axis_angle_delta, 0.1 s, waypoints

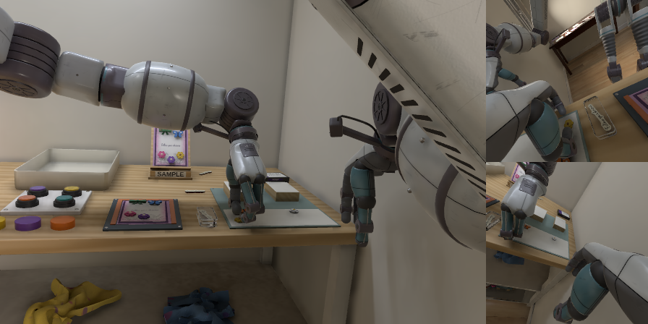R 536 -425 51, 1 0 -100, 99 12 1, 79, tips 22 8 153, 30 108 154, 6 108 154. L 596 -201 8, -2 -2 -100, 83 56 -3, 17, tips 24 -32 134, 25 -84 135, 9 -54 93. Base. Camera -132 -341 279, 96 20 -20, 21 -97 7

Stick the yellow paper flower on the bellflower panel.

right position: 0.0 0.0 0.1; rotation: -0.40 -0.21 -0.89 0.3; gripper: 8.0; thumb: 0.0 -0.1 0.0; index: 0.0 0.1 0.0; middle: 0.0 0.0 0.0
left position: 0.1 0.1 -1.2; rotation: 0.44 -0.20 -0.88 0.3; gripper: 1.7; thumb: 0.0 0.0 0.0; index: 0.0 0.0 0.0; middle: 0.0 0.0 -0.1
base: 0.0 0.0 0.0
